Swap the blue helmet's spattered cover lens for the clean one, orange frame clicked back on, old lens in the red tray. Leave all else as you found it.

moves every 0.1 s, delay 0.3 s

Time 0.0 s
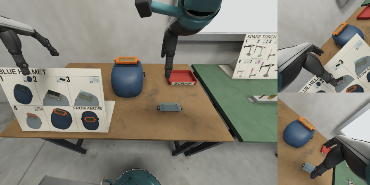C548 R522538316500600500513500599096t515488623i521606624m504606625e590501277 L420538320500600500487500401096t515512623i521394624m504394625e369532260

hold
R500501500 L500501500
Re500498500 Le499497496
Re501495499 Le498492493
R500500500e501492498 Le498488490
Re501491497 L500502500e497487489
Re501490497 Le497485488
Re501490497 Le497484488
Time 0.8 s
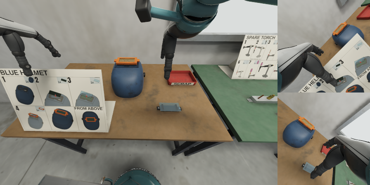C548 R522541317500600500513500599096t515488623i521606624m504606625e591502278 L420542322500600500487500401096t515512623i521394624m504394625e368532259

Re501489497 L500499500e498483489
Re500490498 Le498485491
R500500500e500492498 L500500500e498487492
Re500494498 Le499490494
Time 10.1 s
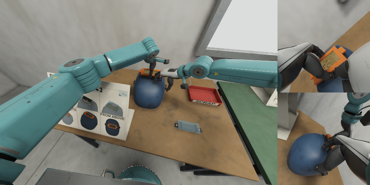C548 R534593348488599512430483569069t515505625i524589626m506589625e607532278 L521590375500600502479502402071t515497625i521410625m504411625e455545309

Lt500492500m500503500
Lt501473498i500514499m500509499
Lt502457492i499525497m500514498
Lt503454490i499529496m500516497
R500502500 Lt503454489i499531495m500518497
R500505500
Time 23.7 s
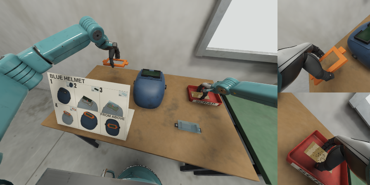C548 R613628358500600502522498598054t516512624i524581625m506581625e615545270 L465574380500600502479502402067t515496624i520414625m504414626e409541304

Rt500501500i500499500
Rt500499500i500501500m500501500
Rt500499500i500502500
Rt500498500i500502500m500502500
Rt500497500i500503500m500503500
Rt500494500i500505500m500505500
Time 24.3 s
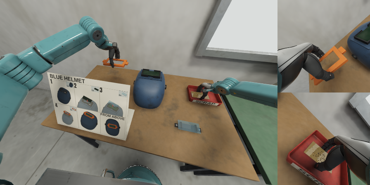C548 R613628358500600502522498598055t516511624i524581625m506582625e615545270 L465574380500600502479502402067t515496624i520414625m504414626e409541304

Rt500496500
hold
hold
R500498500
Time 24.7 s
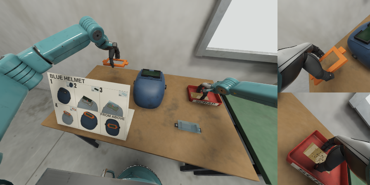C548 R613628358500600502522498598062t515508624i524585625m506585625e615545270 L465574380500600502479502402067t515496624i520414625m504414626e409541304

R500488500
R499477498e506484495
R495467490
R489464480
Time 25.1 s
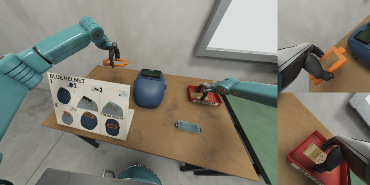C548 R613626358500600502522498598066t515506624i524587625m506587625e616544269 L465574380500600502479502402067t515496624i520414625m504414626e409541304

R483472467
R478483457
R476490452
R475493451499501500500
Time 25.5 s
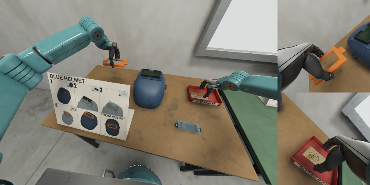C548 R609612350501600503522497598066t515506624i524587625m506587625e623536261 L465574380500600502479502402067t515496624i520414625m504414626e409541304

R474495451
R474498451
R475501450e508501476
R475504450e506503479
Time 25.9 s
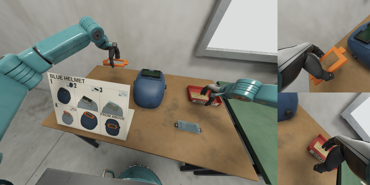C548 R599609332501600503522497597066t515506624i524587625m506587625e628535250 L465574380500600502479502402067t515496624i520414625m504414626e409541304

R475506451
R476508453
R481507463
R487505475
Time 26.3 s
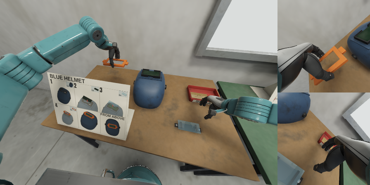C548 R587610309501600503523497597066t515506624i524587625m506587625e633537237 L465573380500600502479502402067t515496624i520414625m504414626e409541304

R493503487
hold
hold
hold
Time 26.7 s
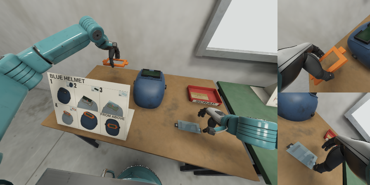C548 R581612297501600502523498597066t515506624i524587625m506587625e633540233 L465573380500600502479502402067t515496624i520414625m504414626e409541304

hold
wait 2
R493505501t500498500i500502500m500502500
R486510503
R479517506500501500500
